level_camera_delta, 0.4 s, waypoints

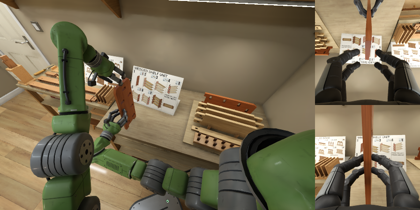R -214 559 446, 28 0 96, 96 0 -28, 9, tips 18 -11 146, 18 15 146, -18 14 146, -18 -11 145. L -198 343 475, 18 87 46, -93 0 37, 36, tips 18 26 147, 18 -26 147, -18 -26 147, -18 26 147. Base. Head -18 48. Camera 1547, 0 74 67, 100 0 0

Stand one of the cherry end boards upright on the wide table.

R500499500501500500491t500528484i500460474m500462476r500533481 L503556503498501502501t500500500i500500500m500500500r500500500 B500500500
